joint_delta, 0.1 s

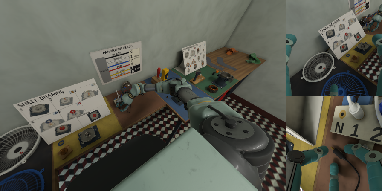R joints 61 38 -88 72 -83 41 -64, 587 -133 26, 25 62 -74, -27 -69 -67, 38, tips 0 -21 146, 24 16 149, -27 15 150. L joints -31 46 79 110 -89 101 -152, 282 510 375, 80 -54 -25, -50 -84 21, 142, tips 0 82 147, 71 -41 147, -71 -41 147. Torso joints 442. Base. Head -33 48. Camera 89 -41 675, 57 -37 -74, -54 -84 0

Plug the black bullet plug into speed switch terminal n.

R493488510470523531432504t500500500i503502501m502503499 L500501499499500499500500 B500500500 E501500
